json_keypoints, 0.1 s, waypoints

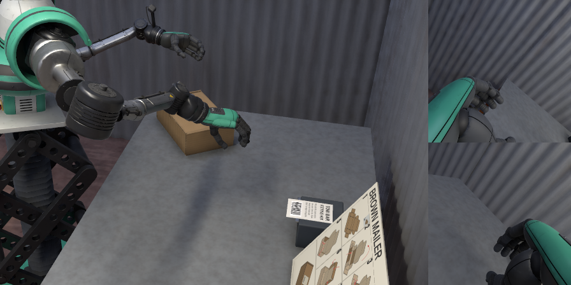R 467 -352 935, 32 -7 -95, 91 -24 33, 32, tips 15 24 124, 21 70 125, 4 71 126, -13 71 121, -27 73 109. L 571 156 979, 8 -96 -27, -100 -8 0, 55, tips 15 -12 124, 21 -82 125, 4 -82 125, -13 -82 122, -28 -84 110. Base. Camera -170 -1472 1727, 39 75 -53, 90 -44 4
{"right": {"points": [428.5, -343.9, 1048.2, 443.1, -345.8, 926.3, 490.2, -358.4, 943.1], "thumb": [15.1, 23.8, 124.3], "index": [21.0, 70.1, 125.4], "middle": [4.2, 70.6, 125.5], "ring": [-12.9, 71.4, 121.1], "little": [-27.4, 73.2, 109.0]}, "left": {"points": [562.0, 271.6, 1011.3, 533.9, 153.5, 979.0, 608.1, 159.2, 979.2], "thumb": [14.7, -12.1, 124.1], "index": [21.4, -81.6, 125.2], "middle": [4.0, -81.6, 125.3], "ring": [-12.6, -82.3, 121.8], "little": [-27.6, -83.8, 109.5]}, "base": [0.0, 0.0, 0.000]}

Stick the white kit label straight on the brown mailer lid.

{"right": {"points": [429.6, -421.4, 1045.3, 455.0, -437.7, 926.4, 498.8, -452.2, 948.9], "thumb": [14.9, 24.2, 124.3], "index": [21.0, 69.9, 125.4], "middle": [4.1, 71.1, 124.6], "ring": [-12.9, 71.3, 121.1], "little": [-27.5, 72.7, 108.9]}, "left": {"points": [561.2, 271.3, 1011.7, 533.0, 153.2, 979.3, 607.5, 159.0, 979.5], "thumb": [14.8, -11.9, 124.1], "index": [21.4, -81.8, 125.2], "middle": [4.0, -81.7, 125.3], "ring": [-12.6, -82.0, 121.8], "little": [-27.6, -83.9, 109.5]}, "base": [-0.2, 0.0, -0.001]}
